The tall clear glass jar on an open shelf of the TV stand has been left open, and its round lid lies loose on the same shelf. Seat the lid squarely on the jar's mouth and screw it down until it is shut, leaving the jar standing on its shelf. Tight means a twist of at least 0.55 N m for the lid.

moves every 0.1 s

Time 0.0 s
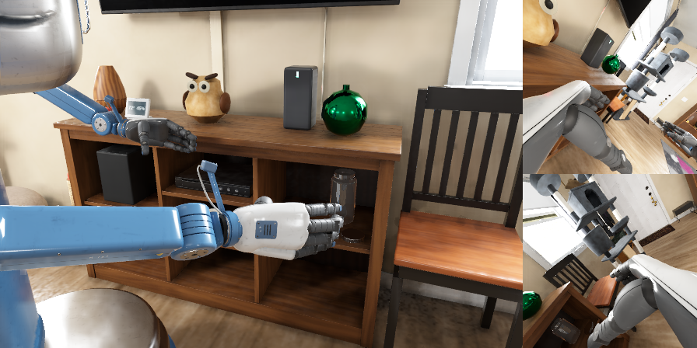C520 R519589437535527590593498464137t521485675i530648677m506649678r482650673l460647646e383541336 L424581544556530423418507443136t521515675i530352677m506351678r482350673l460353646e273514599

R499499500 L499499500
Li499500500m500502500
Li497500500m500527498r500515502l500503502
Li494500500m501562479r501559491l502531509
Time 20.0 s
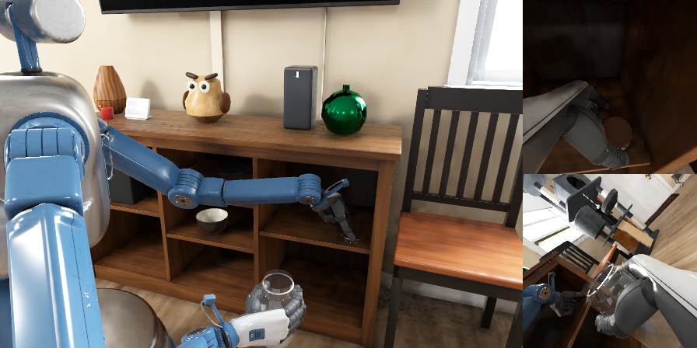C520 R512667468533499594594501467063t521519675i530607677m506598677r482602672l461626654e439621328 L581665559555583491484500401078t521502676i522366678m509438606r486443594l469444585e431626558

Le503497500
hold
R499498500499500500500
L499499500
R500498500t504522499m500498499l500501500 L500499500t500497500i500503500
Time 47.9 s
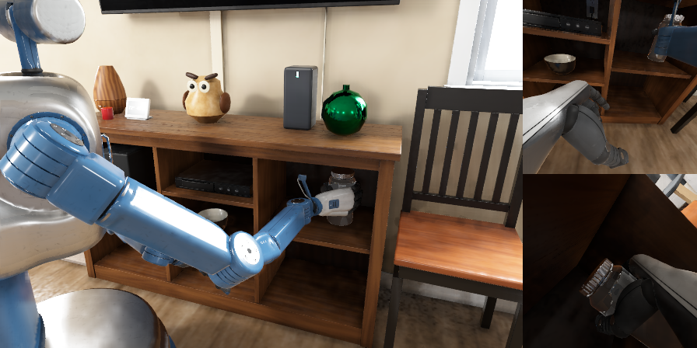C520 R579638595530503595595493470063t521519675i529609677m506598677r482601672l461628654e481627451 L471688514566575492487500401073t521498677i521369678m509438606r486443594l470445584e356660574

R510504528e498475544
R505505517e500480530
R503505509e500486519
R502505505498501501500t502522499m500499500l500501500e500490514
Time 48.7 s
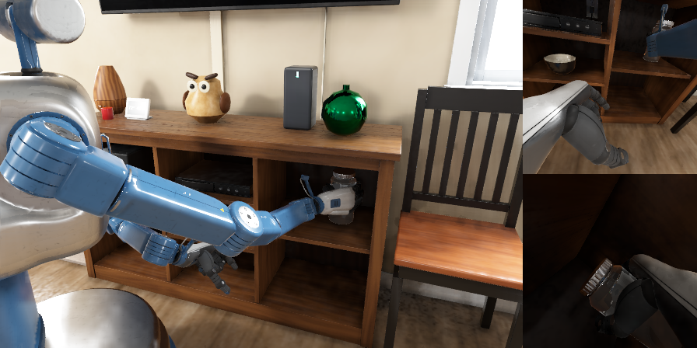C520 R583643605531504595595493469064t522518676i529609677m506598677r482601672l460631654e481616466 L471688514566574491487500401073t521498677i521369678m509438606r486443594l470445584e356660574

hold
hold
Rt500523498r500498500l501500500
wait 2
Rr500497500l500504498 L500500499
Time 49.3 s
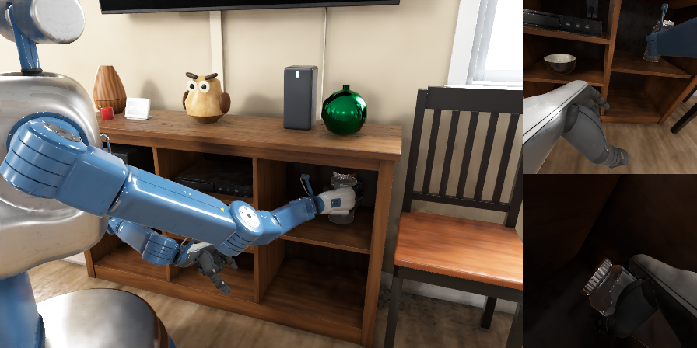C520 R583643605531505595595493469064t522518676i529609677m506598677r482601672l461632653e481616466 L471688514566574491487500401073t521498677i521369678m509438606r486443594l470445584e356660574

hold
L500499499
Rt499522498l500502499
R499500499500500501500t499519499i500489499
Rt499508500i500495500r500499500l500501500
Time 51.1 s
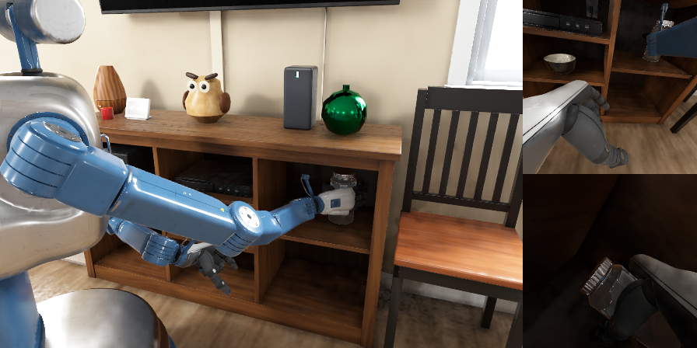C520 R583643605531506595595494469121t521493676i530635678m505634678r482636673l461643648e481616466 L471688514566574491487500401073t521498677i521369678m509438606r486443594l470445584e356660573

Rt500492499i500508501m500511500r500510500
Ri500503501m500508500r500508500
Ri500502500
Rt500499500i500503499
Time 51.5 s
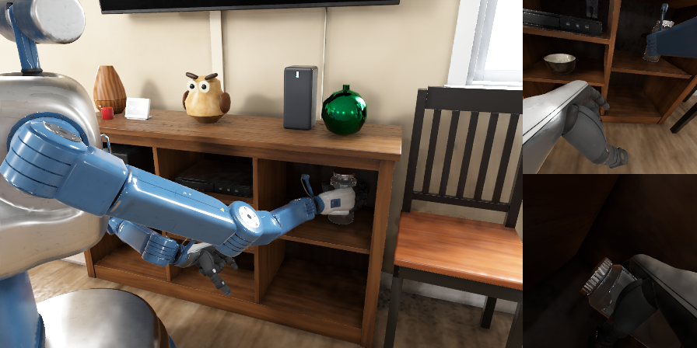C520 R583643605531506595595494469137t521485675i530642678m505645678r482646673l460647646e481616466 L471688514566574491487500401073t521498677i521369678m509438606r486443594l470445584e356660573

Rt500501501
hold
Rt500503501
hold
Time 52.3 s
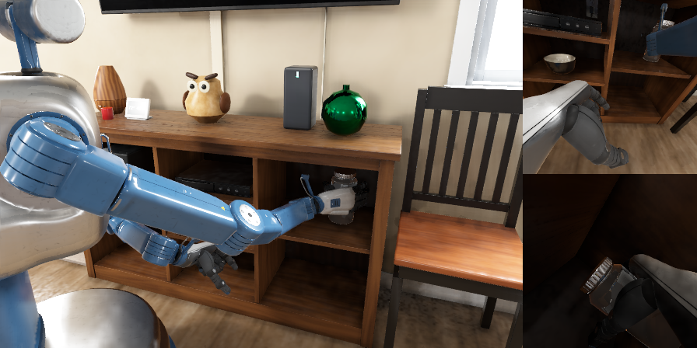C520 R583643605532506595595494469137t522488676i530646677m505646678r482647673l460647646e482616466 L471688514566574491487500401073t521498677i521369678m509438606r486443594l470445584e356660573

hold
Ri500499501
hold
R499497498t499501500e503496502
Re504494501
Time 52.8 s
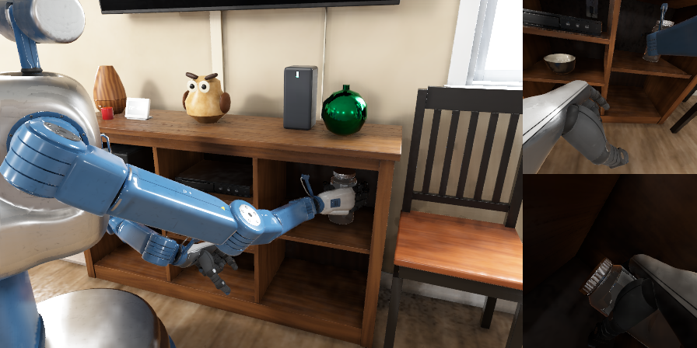C520 R583643605532506595595494469136t522488676i530646678m505646678r482647673l460647646e482615466 L471688514566574491487500401073t521498677i521369678m509438606r486443594l470445584e356660573

hold
Re502495502
R498499499t500499500l500499500
R499498498l500499501
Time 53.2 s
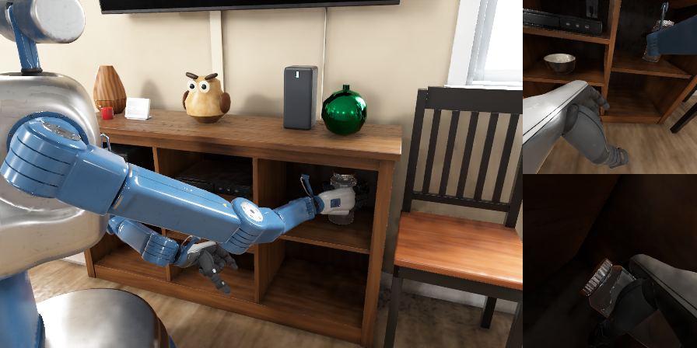C520 R583643604532506595595494469136t521488676i530645678m505646678r482647673l460646646e484614465 L471688514566574491487500401073t521498677i521369678m509438606r486443594l470445584e356660573

R499498498l500499501
R499498498l500498501
Rl500498501
R499498498i500501500
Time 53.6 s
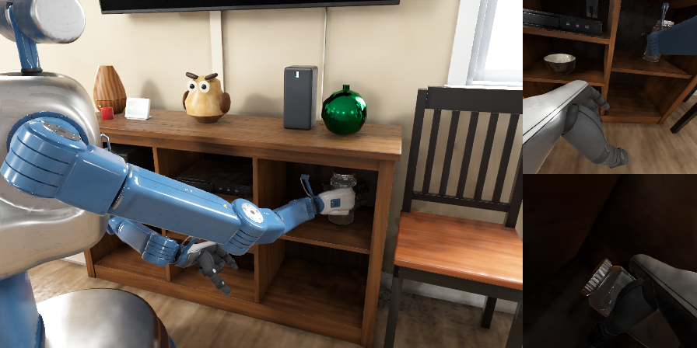C520 R583643604531506595595494469137t521487676i530645678m505646678r482647673l461641649e484614464 L471688514566574491487500401073t521498677i521369678m509438606r486443594l470445584e356660573

Rt501500500
R499498498
hold
hold
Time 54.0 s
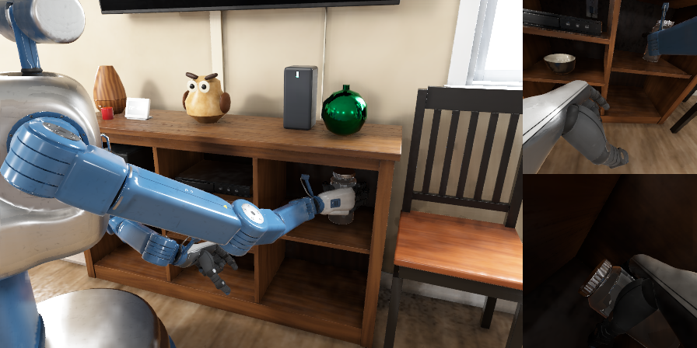C520 R583643604531506595595494469137t522487676i530645678m505646678r482647673l461641649e484614464 L471688514566574491487500401073t521498677i521369678m509438606r486443594l470445584e356660573

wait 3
R499498498
hold
R499498498
Ri500502499
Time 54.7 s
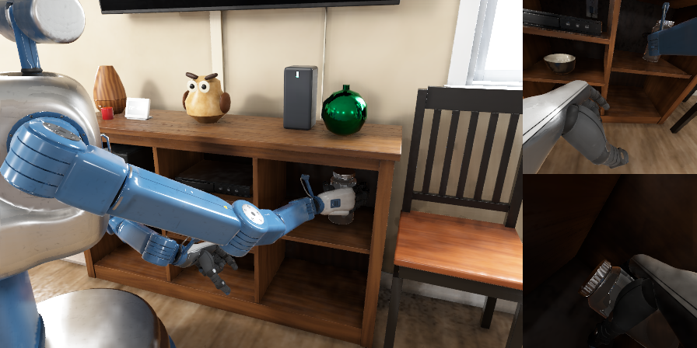C520 R583643603531506595595494469137t522487676i530644678m505646678r482647673l461641649e484614463 L471688514566574491487500401073t521498677i521369678m509438606r486443594l470445584e356660573

hold
R498498499
R497498495i501504498e502499496
R495498490i501506497e505503487
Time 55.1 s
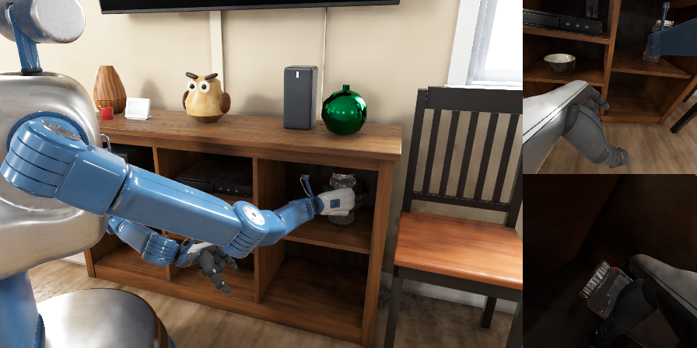C520 R582643602532506595595494469135t522487676i530641679m505646678r482647673l461641649e485614462 L471688514566574491487500401073t521498677i521369678m509438606r486443594l470445584e356660573

R492498479i501509496e507510473
R488499470i501511496e508515460
R488498463i500505498e509514453
R487497461501499499500i500502499e508513452
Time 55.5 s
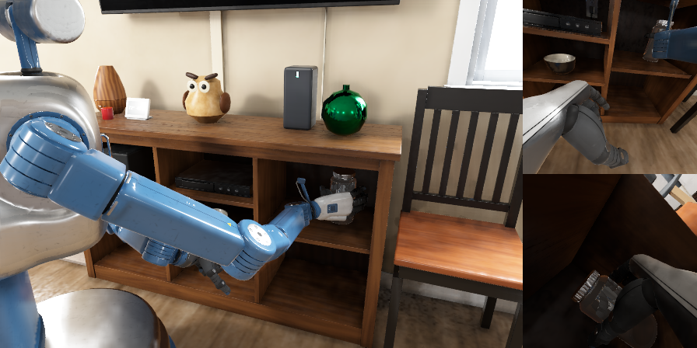C520 R578643590533507594595494468136t522487676i530643679m505646678r482647673l461642649e488620446 L471688514566574491487500401073t521498677i521369678m509438606r486443594l470445584e356660573

R487498460i500501500e506511452
R487498459e504509453 L500499500
R486499456502499500500i500504499e502508451
R485499452502499501500
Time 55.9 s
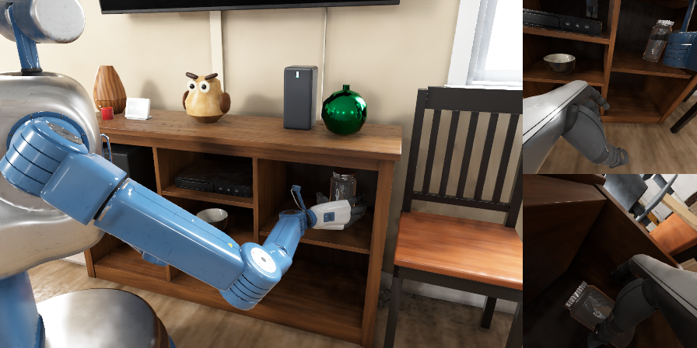C520 R572643572533506594594495467137t522487676i530645678m505646678r482647673l461642649e491624425 L471688514566574491487500401073t521498677i521369678m509438606r486443594l470445584e356660574

R484500449503499501500
R483500448503499501500
R482501448503500502500e494503447
R482500448502501502500e494499448
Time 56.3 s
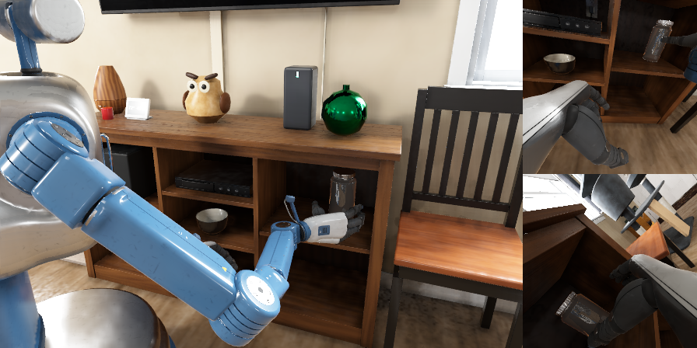C520 R564644550534505594594499466137t522487676i530645678m505646678r482647673l461642649e489626402 L471688514566574491487500401073t521498677i521369678m509438606r486443594l470445584e356660574

R481503449498502502500
R479506450494503503500
R477508451492504503500
R477508452491504503500e494488459
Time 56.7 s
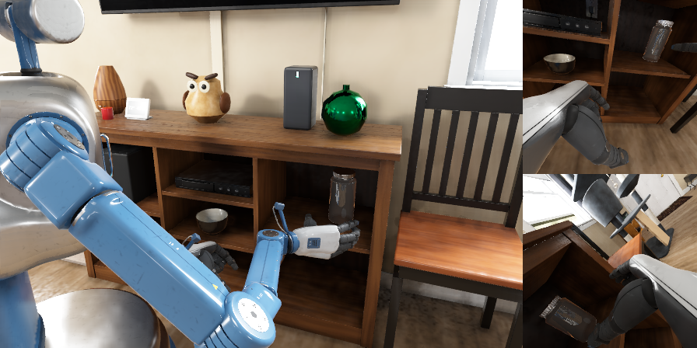C520 R555647528539516591592500460137t522487676i530645678m505646678r482647673l461642649e486623381 L471688514566574491487500401073t521498677i521369678m509438606r486443594l470445584e356660574

R481508460492503503500
R486505471494502502500
R492503484497501501500
hold
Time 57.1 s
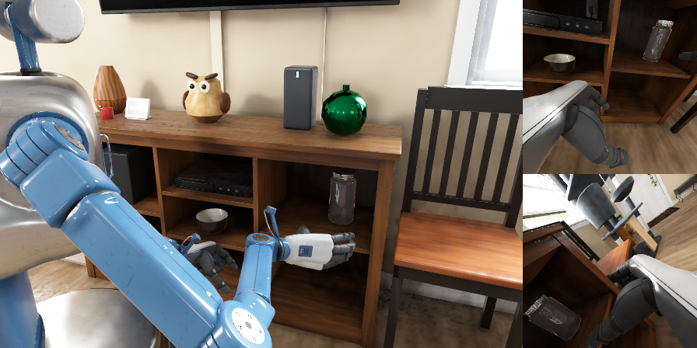C520 R550650517542524588590500457137t522487676i530645678m505646678r482647673l461642649e484620370 L471688514566575491487500401073t521498677i521369678m509438606r486443594l470445584e356660574

hold
hold
hold
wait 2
R500499501
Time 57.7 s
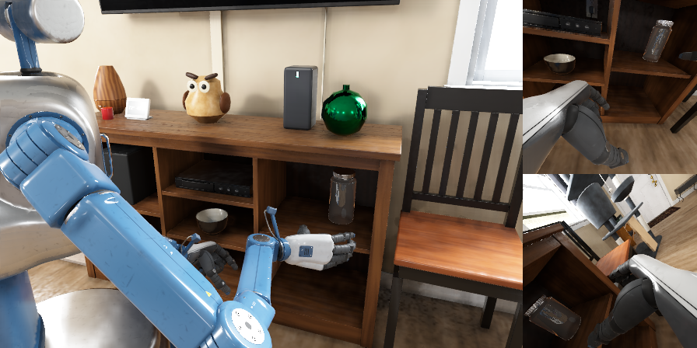C520 R551650517541524588590500457137t522487676i530645678m505646678r482647673l461642649e484620370 L471688514566575491487500401073t521498677i521369678m509438606r486443594l470445584e356660573

hold
hold
hold
hold
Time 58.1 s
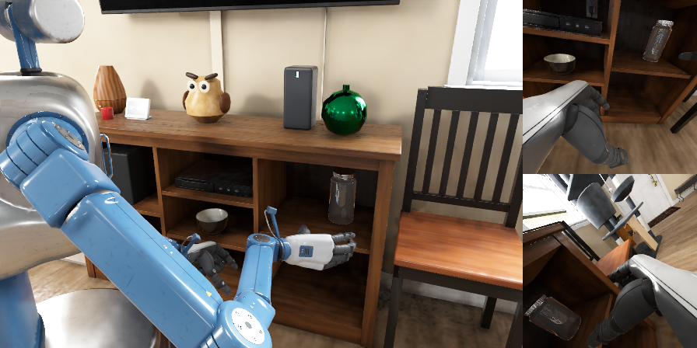C520 R551650518541524588591500457137t522487676i530645678m505646678r482647673l461642649e484620370 L471688514566575491487500401073t521498677i521369678m509438606r486443594l470445584e356660573

hold
hold
hold
hold
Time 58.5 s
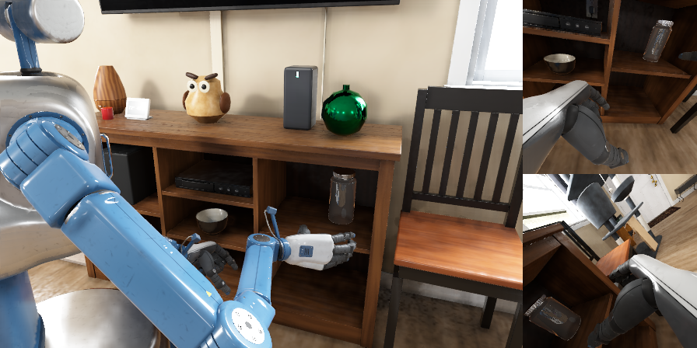C520 R551650518541524588591500457137t522487676i530645678m505646678r482647673l461642649e484620370 L471688514566575491487500401073t521498677i521369678m509438606r486443594l470445584e356660573

done
